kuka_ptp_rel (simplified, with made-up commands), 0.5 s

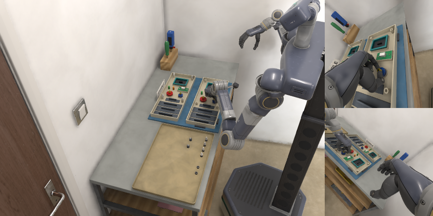R joints 89 47 -36 105 89 -107 -31, 352 -386 231, 11 22 -97, 84 50 21, 66, tips 14 6 125, 21 87 126, 4 87 125, -12 88 122, -28 89 109. L joints 25 26 -70 101 25 -68 4, 419 -53 28, 1 -6 -100, -66 75 -5, 0, tips 20 -36 106, 18 -57 108, 7 -45 63, -10 -43 56, -22 -41 51. Torso joints 589. Base. Camera -84 1281 1228, 41 -63 -66, -86 -51 -5

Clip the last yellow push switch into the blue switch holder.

R: PTP_REL {A1 -0.14, A2 0.10, A3 -0.03, A4 -0.12, A5 -0.05, A6 0.08, A7 0.05}
R: GRIP(66.2)
L: PTP_REL {A1 0.68, A2 -0.93, A3 -0.45, A4 -0.52, A5 -0.68, A6 0.92, A7 -0.66}
L: GRIP(0.0)
